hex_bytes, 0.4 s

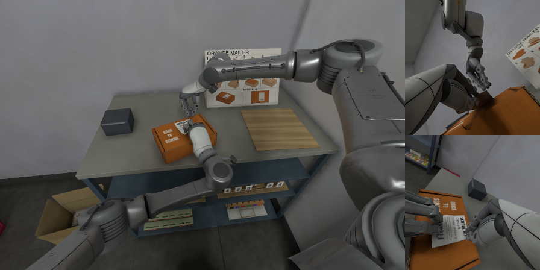R -51 437 593, 0 100 0, -98 0 22, 0, tips 18 44 134, 25 55 136, 6 54 135, -11 55 131. L -41 457 507, -41 47 78, 21 88 -42, 0, tips 17 -44 134, 25 -57 136, 6 -58 134, -11 -54 131. Base. Head -19 44. Camera 1403, 0 69 72, 100 0 0

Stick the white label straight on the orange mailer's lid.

8CA8E599B800800800FFF80080080080080080080080080080080080080380A7FE7FF817811FFF800800800800800800800800800800800800800800800800800
